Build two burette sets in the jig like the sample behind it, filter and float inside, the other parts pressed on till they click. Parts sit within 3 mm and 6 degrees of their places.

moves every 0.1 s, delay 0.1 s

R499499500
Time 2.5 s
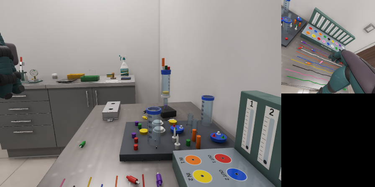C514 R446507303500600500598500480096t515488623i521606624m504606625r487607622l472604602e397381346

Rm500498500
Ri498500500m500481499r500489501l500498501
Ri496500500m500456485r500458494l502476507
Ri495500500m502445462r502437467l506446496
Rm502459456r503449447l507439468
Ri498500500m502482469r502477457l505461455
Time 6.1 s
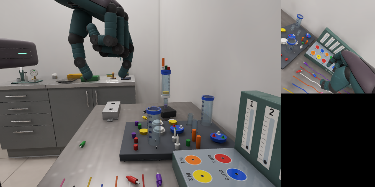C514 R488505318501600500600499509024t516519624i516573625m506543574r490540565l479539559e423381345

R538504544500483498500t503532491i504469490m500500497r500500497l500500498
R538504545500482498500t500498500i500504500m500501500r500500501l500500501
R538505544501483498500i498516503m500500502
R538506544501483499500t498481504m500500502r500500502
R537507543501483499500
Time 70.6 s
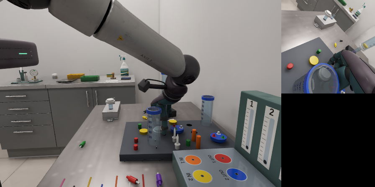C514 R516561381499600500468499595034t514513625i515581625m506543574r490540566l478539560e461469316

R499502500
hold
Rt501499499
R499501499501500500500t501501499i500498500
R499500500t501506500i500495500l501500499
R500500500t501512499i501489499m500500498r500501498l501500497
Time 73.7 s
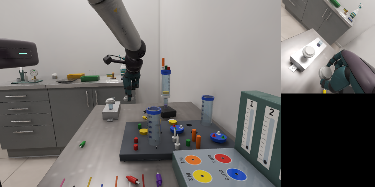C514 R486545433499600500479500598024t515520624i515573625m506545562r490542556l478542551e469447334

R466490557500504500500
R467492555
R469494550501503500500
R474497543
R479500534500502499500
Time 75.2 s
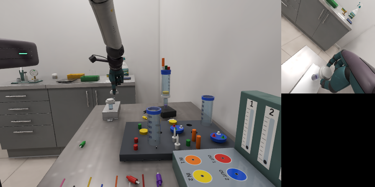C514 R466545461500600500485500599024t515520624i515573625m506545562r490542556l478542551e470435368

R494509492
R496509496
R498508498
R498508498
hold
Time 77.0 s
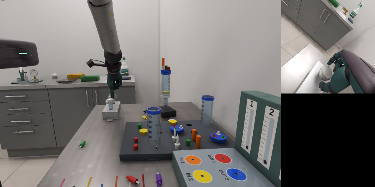C514 R465549458500600500485500599035t515512624i515581625m506544570r490540562l479539556e470437367

R499485502t500504500i500497500r500500504l500500504
R498481505t500509500i500492500m500499500r500500502l501500502
R497482511500500501500t500503500i500497500m500500501r500500502l500500502
R496486518t500508499i500492499m500500499r500501499l500500499
R496492520500499502500t500498500i500502500m500501501r500500501l500500501
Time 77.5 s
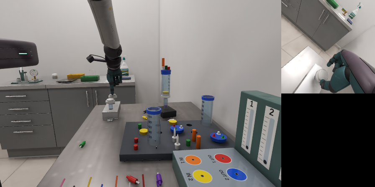C514 R464544461499600500485500599027t515518624i515576625m506543573r490540565l479539559e469433367

R496498518
R497501512m500500501
R498502507500500500500
hold
hold
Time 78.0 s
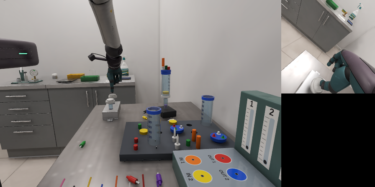C514 R463543467498600500484500599029t515516624i515577625m506543574r490540566l478539560e469435372

R499499499
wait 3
R499501499
R499503499
R499506499
R499506499
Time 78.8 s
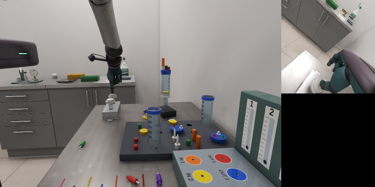C514 R464544467498600500485500599029t515516624i515578625m506543574r490540566l478539560e469435373

R499505499
hold
hold
hold
R498505499t499500500
R498509499
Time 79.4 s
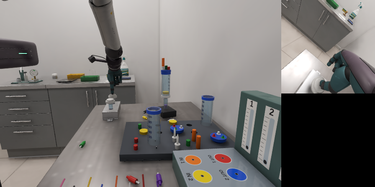C514 R464545467498600499485500599029t516516624i515578625m506543574r490540566l478539560e469436373

R498512499
R498515499
R498516498
R498514498t499499501
R499510497
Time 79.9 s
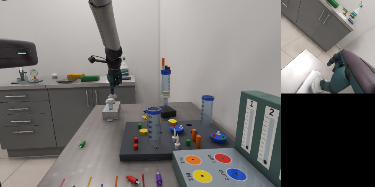C514 R463546467498600498485502599029t516516623i515578625m506543574r490540566l478539560e469436375

R499506497t498499502
R499503496
R498501496
R498500497
Rt498501500
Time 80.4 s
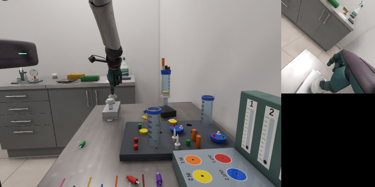C514 R464545467498600498485502599030t515515625i515578625m506543574r490540566l478539560e469435375

hold
hold
R499500499
R499499499
R499498499t500500499
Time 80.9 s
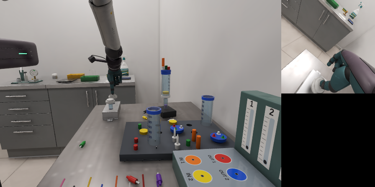C514 R464545467498600499485501599029t514516625i515578625m506543574r490540566l478539560e469436374

R499496499
R499492496
R500488491501501500500t501500500
R504488479501504499500t501505500i500495500l500500499
R509490467500507499500t501503500i500497500l501500500
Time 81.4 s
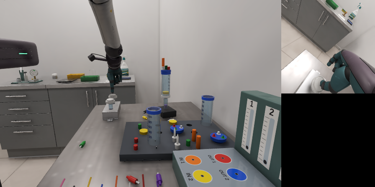C514 R464543465498600500485500599029t515516624i515577625m506543574r490540566l478539560e469435372

R515495454500510500500t500506499i500494499l500500499
R521498445500512500500t500501500i500499500l501500500
R527502440500513500500t500499500i500501500
R531504439500513499500l500500501
R534507441500514499500
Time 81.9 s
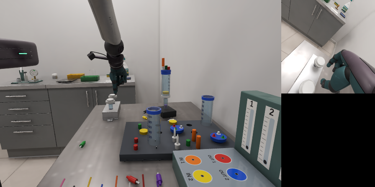C514 R472541446498600500500500600023t515520624i515574625m506543574r490540566l479539559e468428358

R537508443500514499500
R541509446500514500500
R544510447500514500500
R546511450500514500500
R548512452500514499500
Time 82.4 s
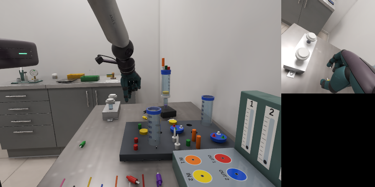C514 R489545424499600501519499598025t515519624i515575625m506543574r490540566l478539560e466431338

R550513456500514499500
R553514458500514499500
R555515462500514499500
R556516465500513499500
R554517470500513499500
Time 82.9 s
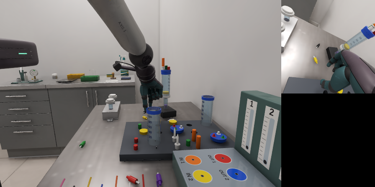C514 R511551408500600501538499592025t515519624i515575625m506543574r490540566l478539560e465440327

R551518475500512499500
R543518481500510500500
R534518486500508499500
R522517491
R512516495499503499500
